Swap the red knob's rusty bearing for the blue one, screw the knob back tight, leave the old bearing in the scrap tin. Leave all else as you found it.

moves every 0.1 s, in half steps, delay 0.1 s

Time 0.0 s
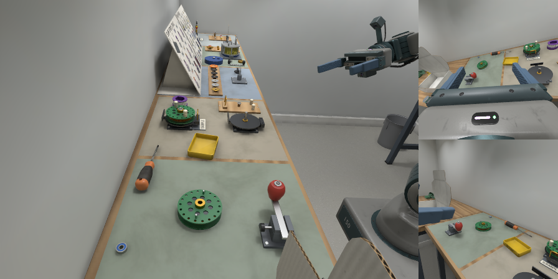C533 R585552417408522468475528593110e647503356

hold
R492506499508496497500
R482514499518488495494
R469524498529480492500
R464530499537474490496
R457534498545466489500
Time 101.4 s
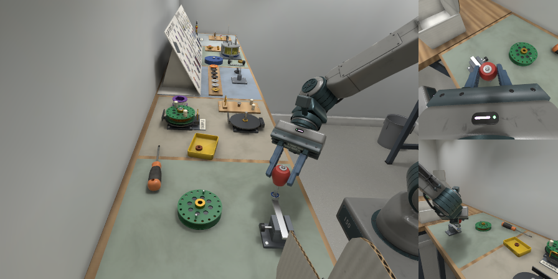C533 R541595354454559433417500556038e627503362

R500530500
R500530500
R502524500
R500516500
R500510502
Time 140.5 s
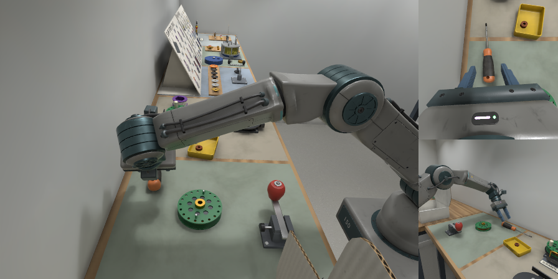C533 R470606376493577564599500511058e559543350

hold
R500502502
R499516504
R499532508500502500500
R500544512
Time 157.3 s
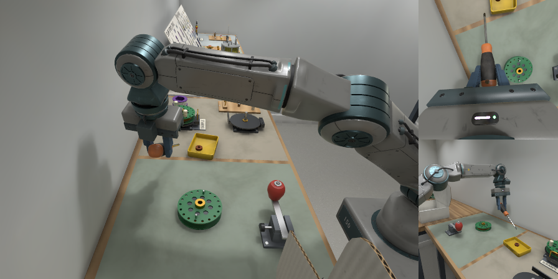C533 R475591370504596527598501480033e559544340

R481552523532476497500
R485552522532476499500
R485554524532478499500
R487554524533480501500e504524447
R490554526531484502500e503528449
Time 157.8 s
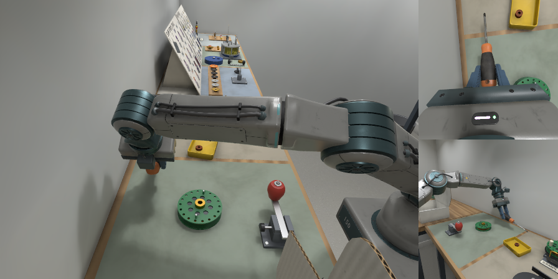C533 R470604376498585553600502501033e558550330

R494550515520488501500e500524462
R498544510510494501500e499520480
R500530502
R500514500
hold
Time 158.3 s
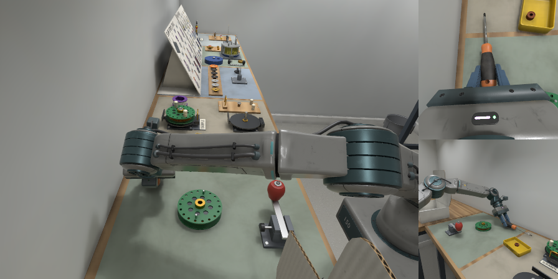C533 R469615379493578563600501509033e557556322

hold
R502502500
R502506500
R500510500
R500512500
R500510500
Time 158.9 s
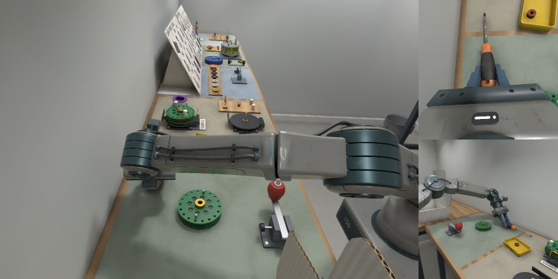C533 R469616379494578562600501509033e557556322

R500508500
R500510500
R500500500
hold
hold
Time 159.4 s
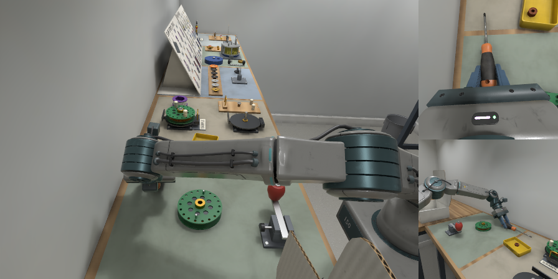C533 R469618379493577564600502508033e557557321

hold
hold
hold
R500500500500498500512
hold
hold
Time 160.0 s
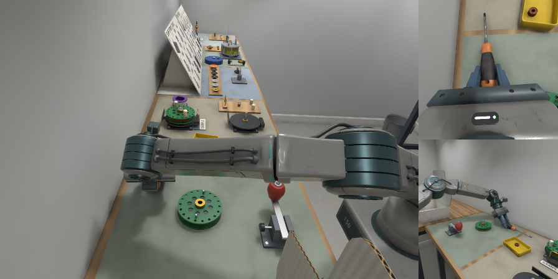C533 R469618379493578563600501509045e557557322

hold
R500496500
R500478498
R499458496
R501436494
R501424492
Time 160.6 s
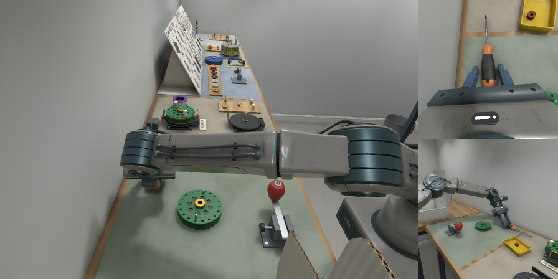C533 R469614378493578563600501509045e558555322

R502412490500500498500
R502412490500500498540
R501416492500500498540
R501428492500500498540
R501446494500502498533
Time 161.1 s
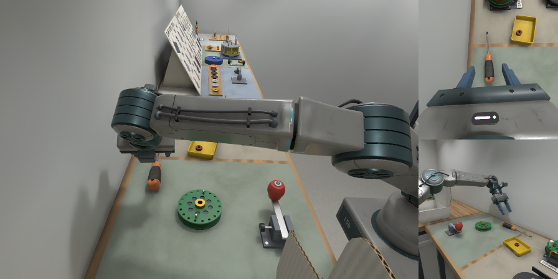C533 R469593376494578562600501510078e560549326

R499462496
R500480498
hold
hold
hold
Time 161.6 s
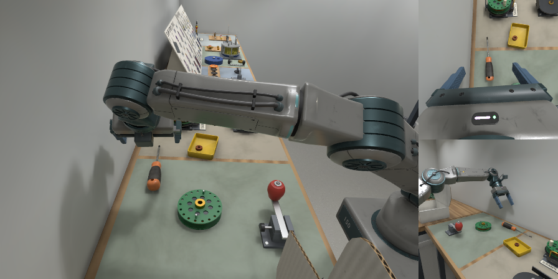C533 R469584375495578562600500509110e559548329

hold
hold
hold
hold
hold
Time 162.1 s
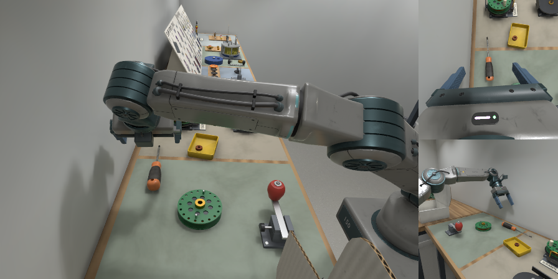C533 R469584375495578562600500509110e559548329

hold
hold
hold
hold
hold
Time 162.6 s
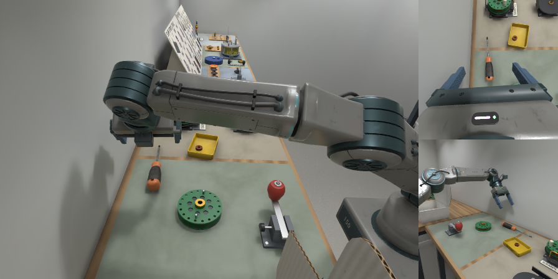C533 R469584375495578562600500509110e559548329

done
